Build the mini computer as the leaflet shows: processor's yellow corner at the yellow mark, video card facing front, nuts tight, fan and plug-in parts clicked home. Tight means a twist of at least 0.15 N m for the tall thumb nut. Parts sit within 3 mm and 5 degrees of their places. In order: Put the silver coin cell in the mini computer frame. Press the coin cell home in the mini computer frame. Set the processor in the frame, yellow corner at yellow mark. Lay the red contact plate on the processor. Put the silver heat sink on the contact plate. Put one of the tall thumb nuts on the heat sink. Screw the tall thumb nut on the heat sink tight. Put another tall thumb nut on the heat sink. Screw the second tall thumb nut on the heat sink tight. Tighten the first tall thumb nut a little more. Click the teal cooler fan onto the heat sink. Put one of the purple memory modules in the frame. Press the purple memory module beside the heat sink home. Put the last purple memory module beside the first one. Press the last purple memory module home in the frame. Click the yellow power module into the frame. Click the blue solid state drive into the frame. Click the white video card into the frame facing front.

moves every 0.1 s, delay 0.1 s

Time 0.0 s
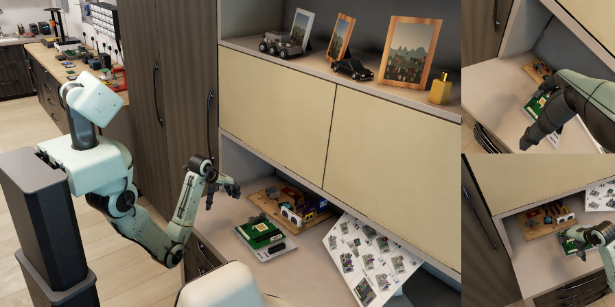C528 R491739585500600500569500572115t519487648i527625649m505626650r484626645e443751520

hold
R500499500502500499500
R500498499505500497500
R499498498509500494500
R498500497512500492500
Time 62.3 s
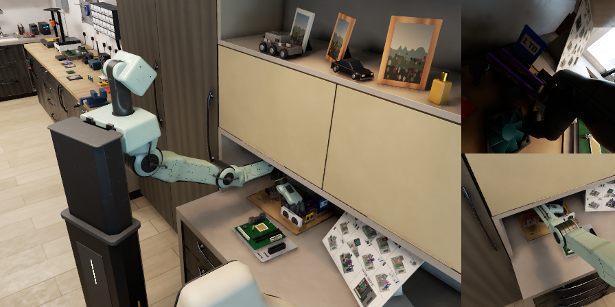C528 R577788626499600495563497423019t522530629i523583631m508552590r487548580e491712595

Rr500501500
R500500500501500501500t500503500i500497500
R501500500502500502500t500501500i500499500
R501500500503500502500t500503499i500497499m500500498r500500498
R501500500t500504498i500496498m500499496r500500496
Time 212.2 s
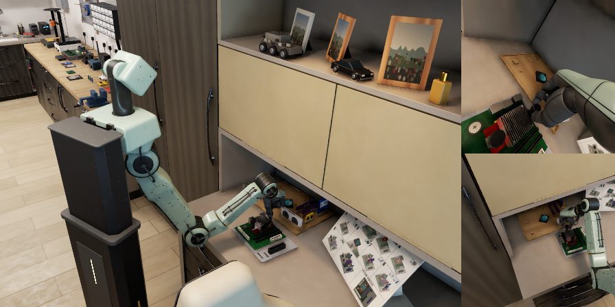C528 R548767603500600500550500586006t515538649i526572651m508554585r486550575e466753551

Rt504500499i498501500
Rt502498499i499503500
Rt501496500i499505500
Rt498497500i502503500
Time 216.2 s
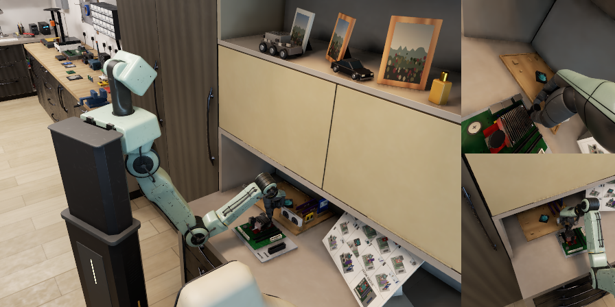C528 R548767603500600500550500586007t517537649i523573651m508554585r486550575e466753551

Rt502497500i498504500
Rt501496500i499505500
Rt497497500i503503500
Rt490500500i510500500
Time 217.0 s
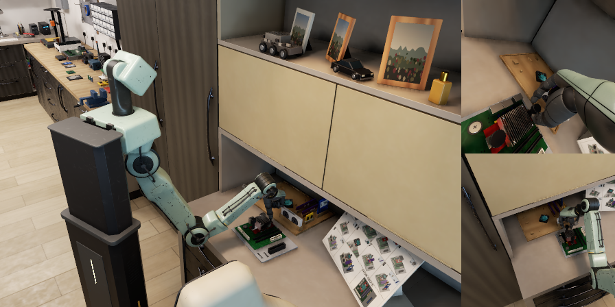C528 R548767603500600500550500586007t505537650i535573651m508554585r486550575e466753551

Rt512514498i493485496
Rt513514498i493486495
Rt514509499i495490496
Ri495490496
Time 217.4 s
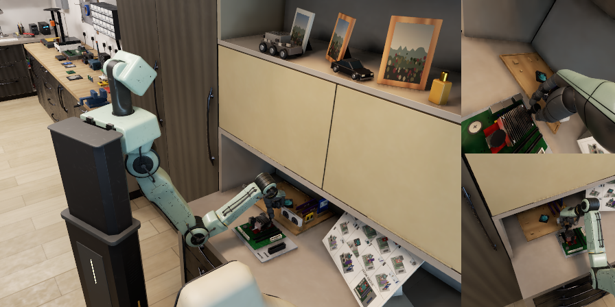C528 R548767602500600500550500586000t506544649i534566651m508554585r486550575e466753551

Rt515510497i494490495
Rt515511497i493489495
Rt515513495
Rt515515495i495487494
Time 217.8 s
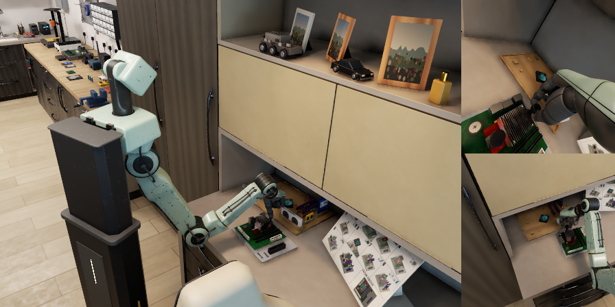C528 R548767603500600500550500586002t510540649i530570651m508554585r486550575e466753551

Ri496486494
Rt512517495i496485495
hold
Rt504498500i498503500
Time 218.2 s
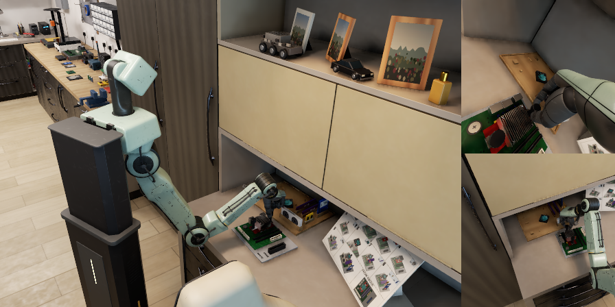C528 R548767603500600500550500586007t518538649i523573651m508554585r486550575e466753551

Rt502495499i500505499
Rt499496499i501504499
Rt493499500i507501500
Rt486503500i512497500
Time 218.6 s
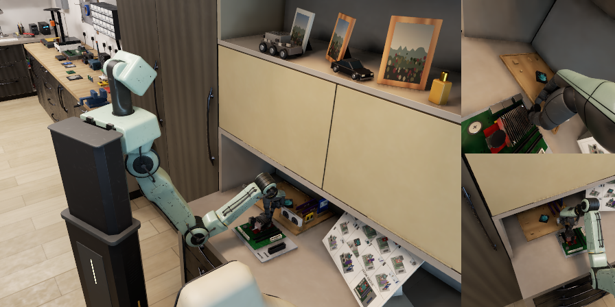C528 R548767603500600500550500586013t520533649i522578650m508554585r486550575e466753551

Rt484508500i514493500
Rt490509500i510492500
Rt500511500i502490499
Rt509513499i495487497
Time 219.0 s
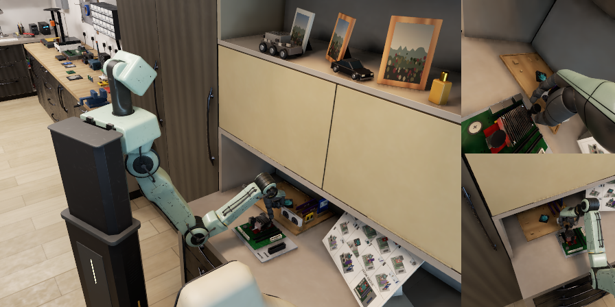C528 R548767603500600500550500586002t504541649i537570651m508554585r486550575e466753551

Rt513515497i492485495
Rt514509499i494490497
hold
Rt514510498i494490496
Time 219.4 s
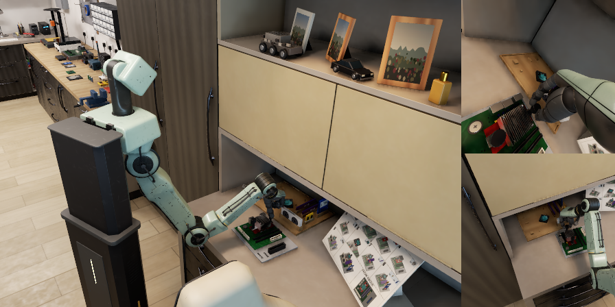C528 R548767602500600500550500586000t506543649i534566650m508554585r486550575e466753551

Rt514512497i494490495
Rt515513496i494489495
Rt514515495i494488494
Rt514516494i495487494
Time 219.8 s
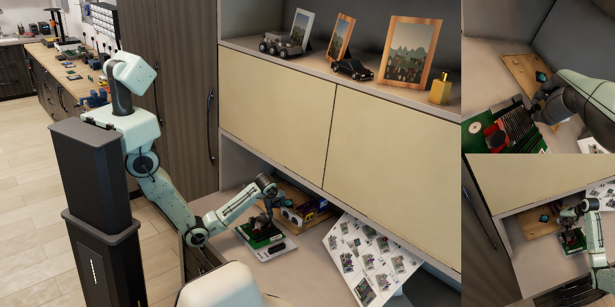C528 R548767603500600500550500586003t511539650i530570651m508554585r486550575e466753551

Ri496485494
Rt511518494i499484495
Rt503500499i498502500
Rt501497499i499504500
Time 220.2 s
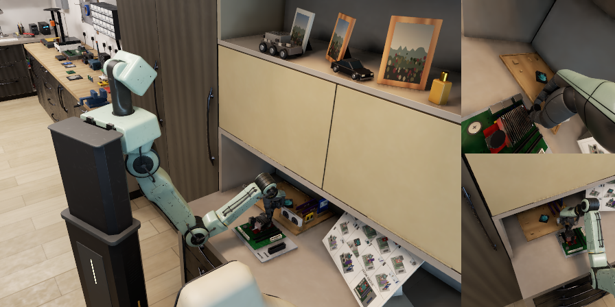C528 R548767603500600500550500586007t520537649i521573651m508554585r486550575e466753551

Rt499496500i499505500
Rt495497500i504502500
Rt488501500i511499500
Rt484506500i515494500
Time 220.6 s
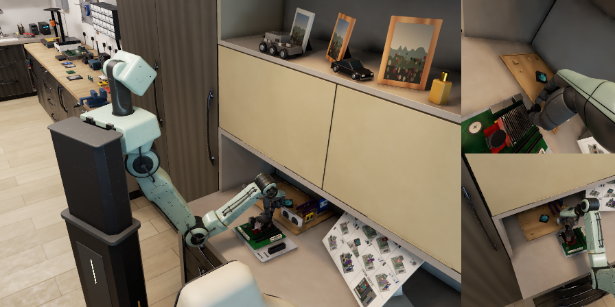C528 R548767603500600500550500586013t520534649i522578651m508554585r486550575e466753551

Rt487509500i513492500
Rt496510500i505491499
Rt506512499i497488497
Rt512514498i492485495
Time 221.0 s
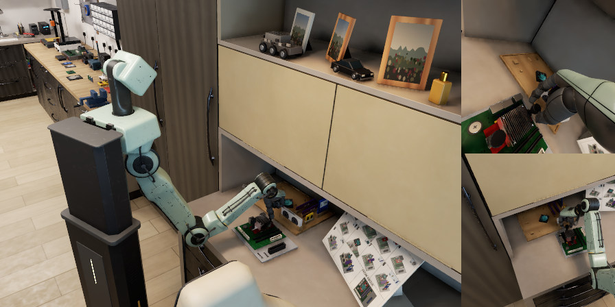C528 R548767603500600500550500586001t504541649i538570651m508554585r486550575e466753551

Rt514509499i493490497
hold
Rt513509498
Rt513511497i495490495
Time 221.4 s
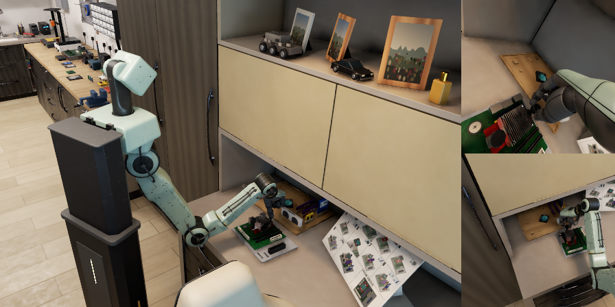C528 R548767603500600500550500586000t508543649i533567651m508554585r486550575e466753551

Rt514512496i494489495
Rt514514495i494488494
Rt513515495i494487495
Rt512517495
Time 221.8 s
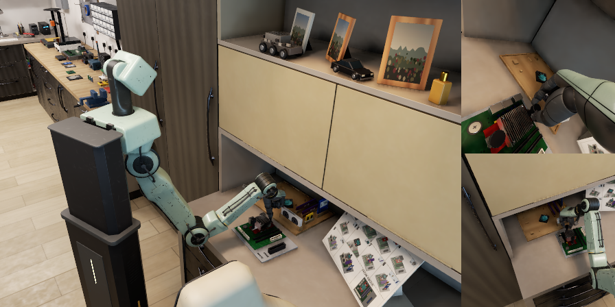C528 R548767603500600500550500586005t513538649i528571651m508554585r486550575e466753551

Ri497485495
Rt504501499i497501500
Rt502498499i498504500
Rt501496499i499505500
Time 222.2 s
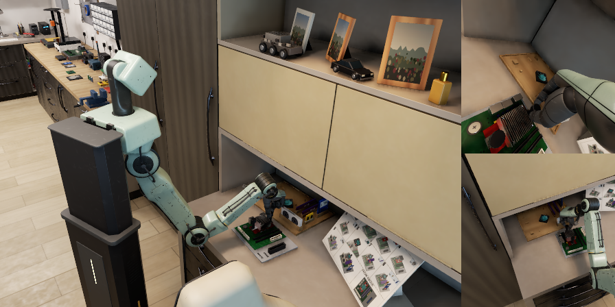C528 R548767603500600500550500586008t520537650i521573651m508554585r486550575e466753551

Rt498497500i502503500
Rt491500500i508500500
Rt486505500i514496500
Rt485508500i514492500
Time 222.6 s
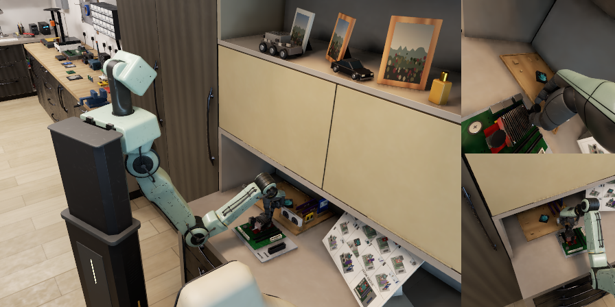C528 R548767603500600500550500586013t517533649i524578651m508554585r486550575e466753551

R500500500t491509500i508492499
Rt502511499i500490498
Rt510514498i493486496
Rt513515498i492485496
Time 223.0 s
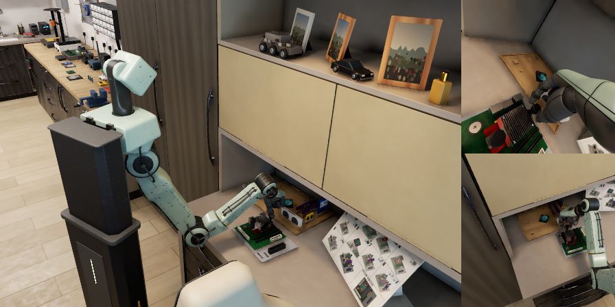C528 R548767602500600500550500586000t505544649i536566650m508554585r486550575e466753551

Rt514509499i494490497
hold
Rt515510498i495490495
Rt514512497i494489495
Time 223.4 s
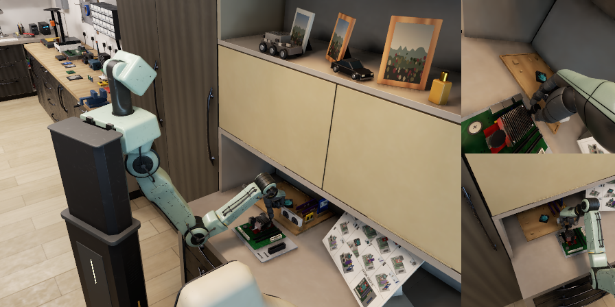C528 R548767603500600500550500586000t507542650i533567651m508554585r486550575e466753551

Rt515513495i494488494
Rt514515495i494487494
Rt513516494
Ri497485495
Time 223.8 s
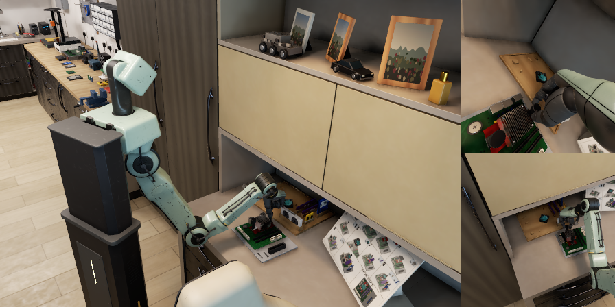C528 R548767603500600500550500586005t514538649i526572651m508554585r486550575e466753551

Rt509518494
Rt503499500i498502500
Rt501496500i499505500
Rt500496500i500505500
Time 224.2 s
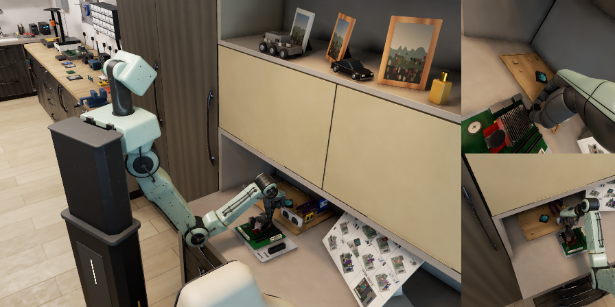C528 R548767603500600500550500586008t520537649i521574651m508554585r486550575e466753551

Rt494498500i505502500
Rt488502500i512498500
Rt484507500i515493500
Rt488509499i511491499
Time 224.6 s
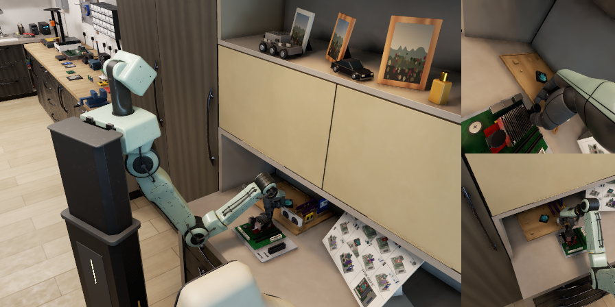C528 R548767603500600500550500586011t512535649i530577651m508554585r486550575e466753551

Rt497510499i503490499
Rt507513499i495488497
Rt512514498i492485495
Rt514509500i494490497
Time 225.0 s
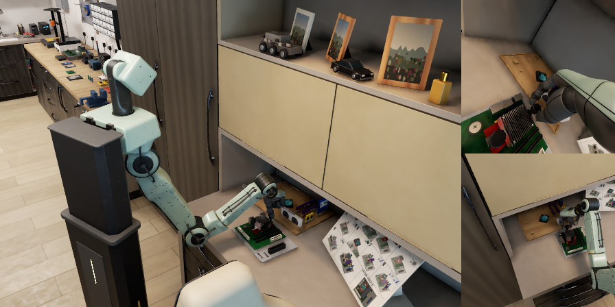C528 R548767603500600500550500586000t505544649i535566650m508554585r486550575e466753551

Rt514509499
Rt514510498i495490496
Rt514511497i495489495
Rt514513496i494489494
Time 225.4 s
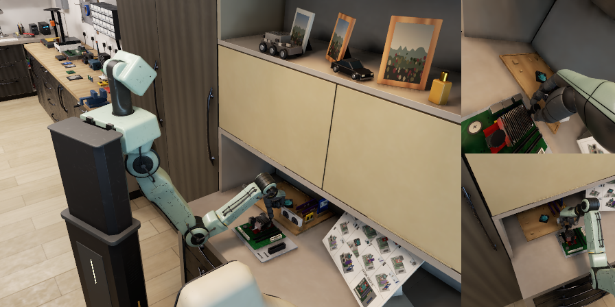C528 R548767603500600500550500586000t508542650i533568651m508554585r486550575e466753551

Rt515514495i494488494
Ri494487495
Rt513516495i496485495
hold
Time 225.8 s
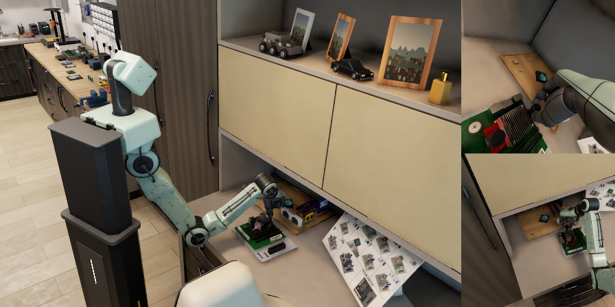C528 R548767603500600500550500586006t515538649i525572651m508554585r486550575e466753551

Rt504500499i498501500
Rt502497499i499504500
Rt501496499i499505499
Rt497497500i503503500
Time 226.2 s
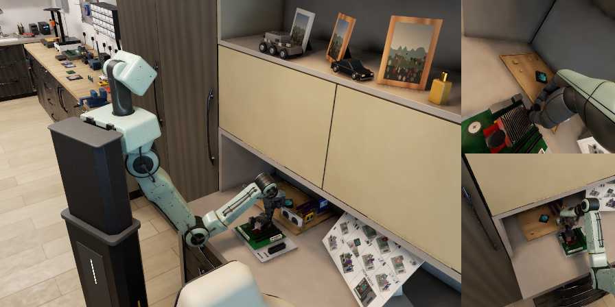C528 R548767603500600500550500586010t520536649i521575651m508554585r486550575e466753551

Rt490500500i509500500
Rt485505500i514495500
Rt485509500i513491500
R500500500t493510500i506491499
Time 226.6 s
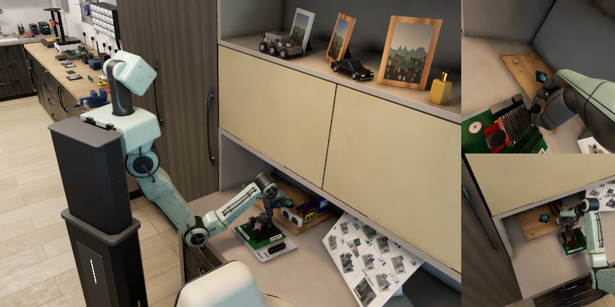C528 R548767603500600500550500586011t511535649i530576651m508554585r486550575e466753551

Rt504512499i498489498
Rt512514498i493486496
Rt513514498i493486496
Rt514509499i495490497
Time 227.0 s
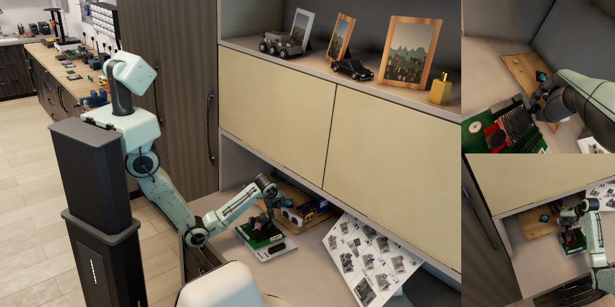C528 R548767602500600500550500586000t506544649i534566650m508554585r486550575e466753551

Rt514509499i495490496
Rt515510497i494490495
Rt515512497i494489495
Rt515513495i494488494
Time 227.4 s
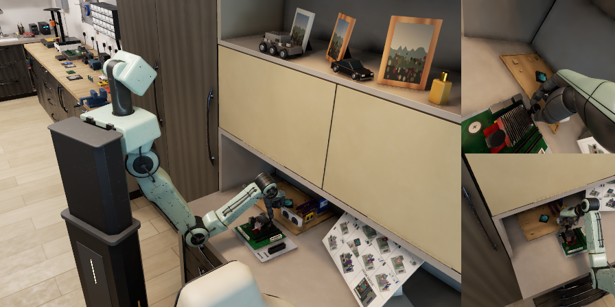C528 R548767603500600500550500586001t509541649i531569651m508554585r486550575e466753551

Rt514515495i494487494
Rt514516494i495486494
Ri497485495
hold
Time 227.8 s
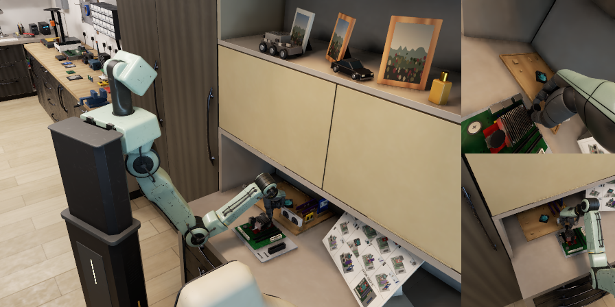C528 R548768603500600500550500586006t516538649i524573651m508554585r486550575e466753551

Rt503498500i498503500
Rt502496500i499505500
Rt500496500i501504500
Rt493499500i507501500
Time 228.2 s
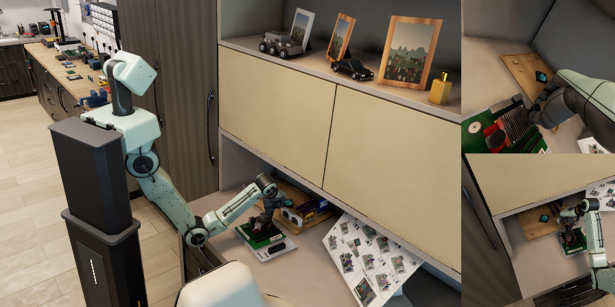C528 R548767603500600500550500586010t520535649i521576651m508554585r486550575e466753551

Rt486503500i512497500
Rt484508500i514493500
Rt490509500i510492500
Rt500511499i502490498
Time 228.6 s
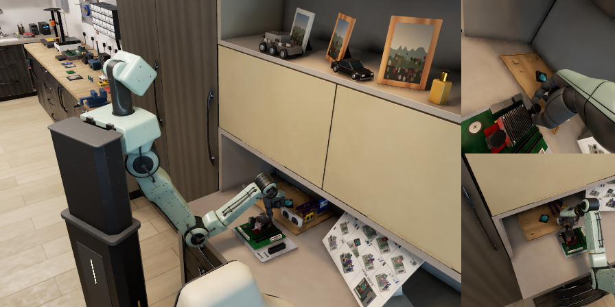C528 R548767603500600500550500586008t507537649i533574651m508554585r486550575e466753551

Rt509513498i495487496
Rt513515498i492485495
R500500501t514509499i494490497
Ri494491497
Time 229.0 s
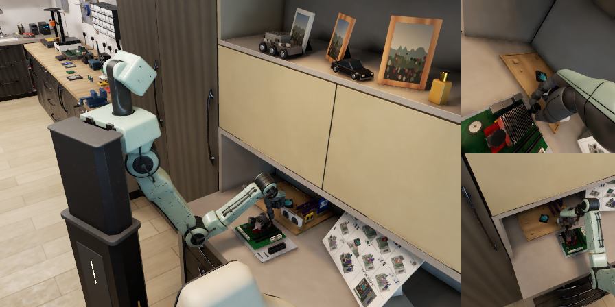C528 R548767602500600500550500586000t506544649i535565650m508554585r486550575e466753551

Rt514510498
Rt514512497i494490495
Rt514513496i494489495
Rt515515495i494488495
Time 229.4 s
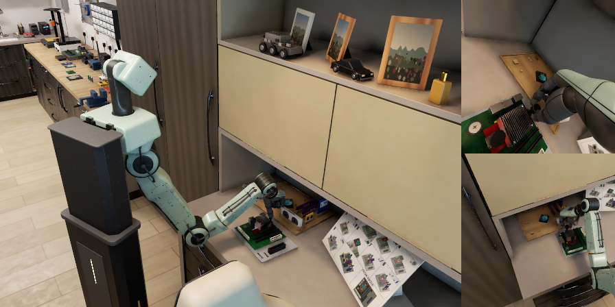C528 R548767603500600500550500586002t509540650i531568651m508554585r486550575e466753551

Ri495487494
Rt512517494i496486494
Rt510518494i498485495
Rt504500499i498502500
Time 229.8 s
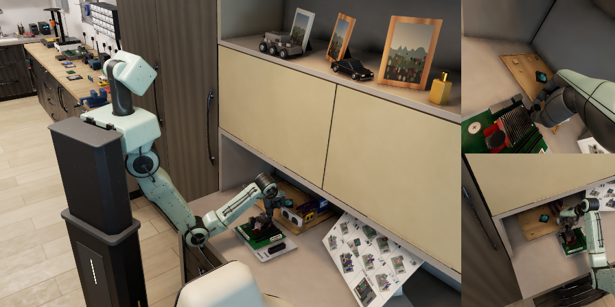C528 R548768603500600500550500586007t517537650i523573650m508554585r486550575e466753551

Rt502497499i499505500
Rt501496500
Rt495498500i504503500
Rt488501500i511499500
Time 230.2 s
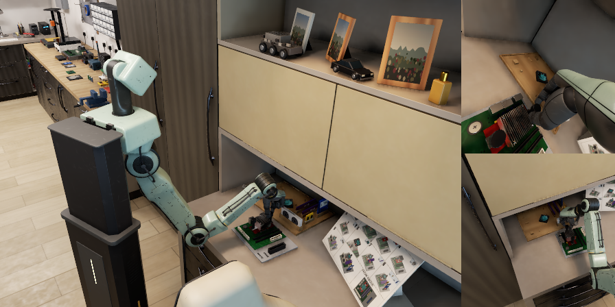C528 R548768603500600500550500586012t521534649i521577650m508554585r486550575e466753551

Rt484506500i515494500
Rt487509500i513492500
Rt496510500i505491500
Rt506512499i497488498
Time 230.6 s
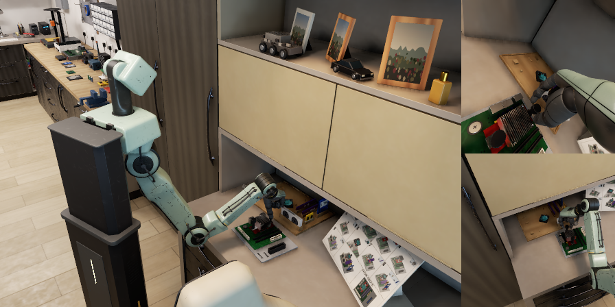C528 R548768603500600500550500586006t505538649i536573651m508554585r486550575e466753551

Rt512514498i492485495
Rt514510499i493489496
hold
Rt514510498i495491496
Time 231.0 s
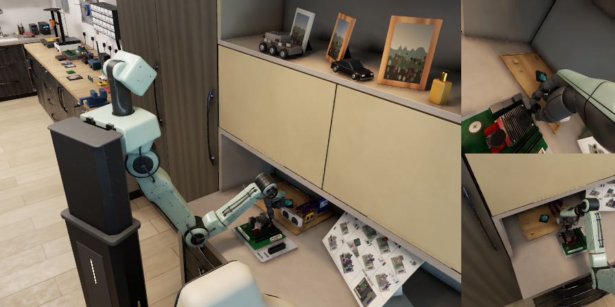C528 R548768603500600500550500586000t507543649i534566650m508554585r486550575e466753551

Rt514511497i494490495
Rt515512496
Rt515514496i494488495
Rt514515495i495487495
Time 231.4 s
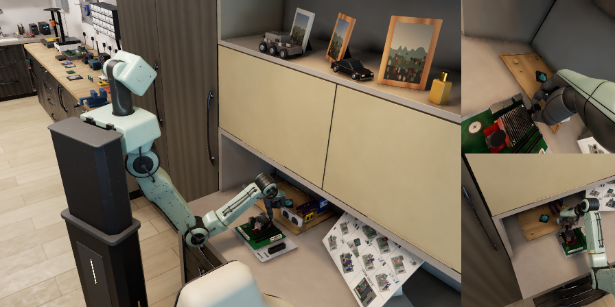C528 R548768603500600500550500586004t512539649i529570651m508554585r486550575e466753551

Rt513517494i495486494
Ri497485495
Rt504501499i497501500
Rt502498499i499503500
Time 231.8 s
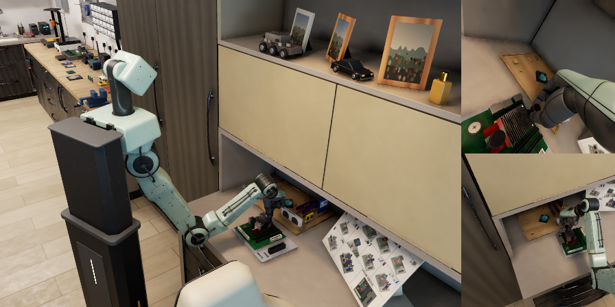C528 R548768603500600500550500586007t519537649i522573651m508554585r486550575e466753551

Rt501496500i500505500
Rt498497500i502503500
Rt491500500i508501500
Rt485505500i513496500
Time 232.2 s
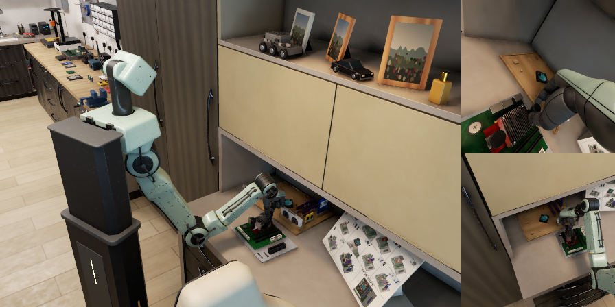C528 R548768603500600500550500586013t520533649i522578651m508554585r486550575e466753551

Rt484508500i514492500
Rt491509500i508491500
Rt502511499i500489498
Rt511514498i494486496
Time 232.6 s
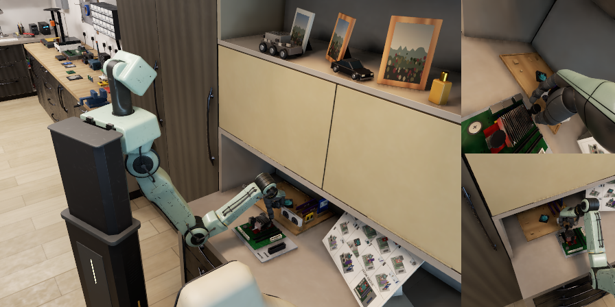C528 R548767603500600500550500586003t503540649i537571651m508554585r486550575e466753551

Rt513514498i492486495
Rt514509499i494491496
hold
Rt515510498i495490496
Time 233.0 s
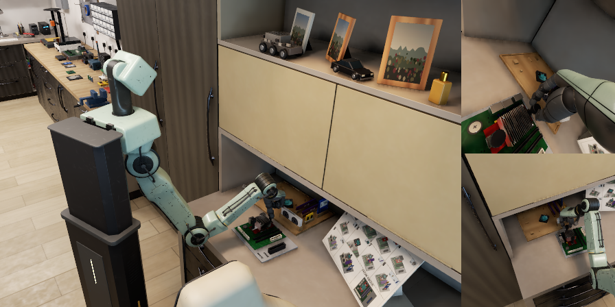C528 R548767603500600500550500586000t506543649i533566651m508554585r486550575e466753551

Rt515511497i494489495
Rt515513496i494488495
Rt515514495i494487494
Rt514516494i495486494
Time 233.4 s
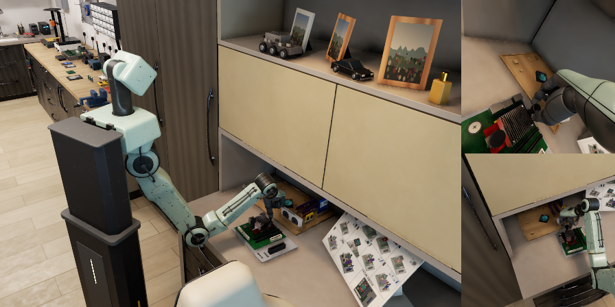C528 R548767603500600500550500586004t511539649i529570651m508554585r486550575e466753551

hold
Rt510518494i499484495
Rt503499500i498502500
Rt501496500i498505500
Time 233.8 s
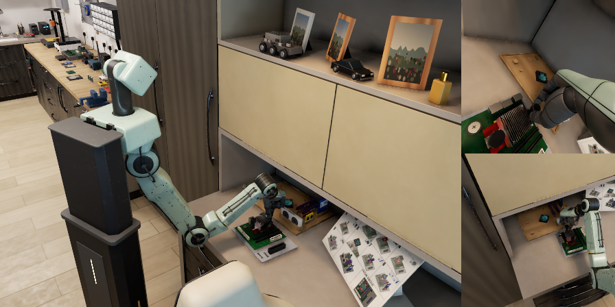C528 R548768603500600500550500586007t520537649i522573651m508554585r486550575e466753551

Rt500496500i500505500
Rt494498500i505502500
Rt487503500i512498500
Rt484507500i515493500
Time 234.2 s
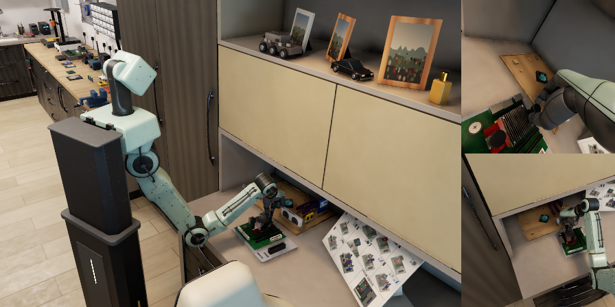C528 R548767603500600500550500586013t519533649i522578651m508554585r486550575e466753551

Rt488509500i511492500
Rt498510499i503491499
Rt508513498i496488497
Rt513515497i493485495
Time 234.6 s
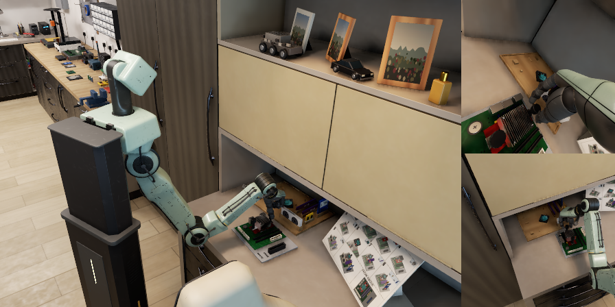C528 R548767603500600500550500586000t503542649i537569651m508554585r486550575e466753551

Rt514509499i494490497
Rt514509499
Rt514510498i494490496
Rt514512497i494489495
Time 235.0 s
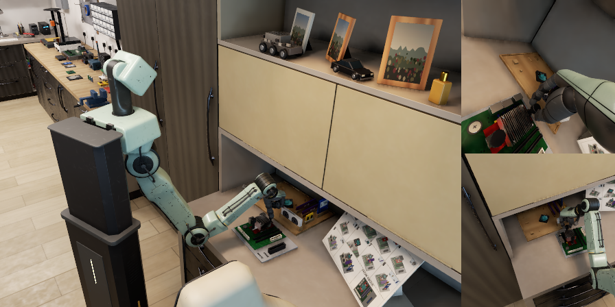C528 R548767603500600500550500586000t508542650i533567651m508554585r486550575e466753551

Rt514513496i494489494
Rt514514495i494488494
Rt514516495i494487495
hold
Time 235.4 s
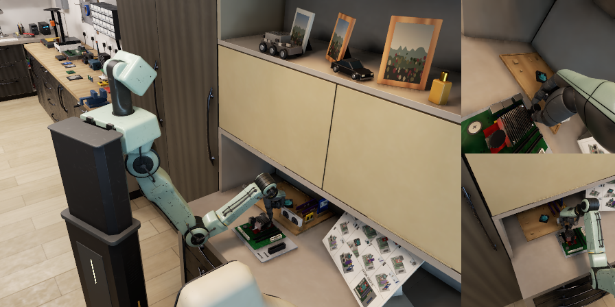C528 R548768603500600500550500586004t512539649i528571651m508554585r486550575e466753551

R499500500t511518494i498485495
R499500500t504500499i498501500
Rt502497499i498504500
Rt501496500i499505500
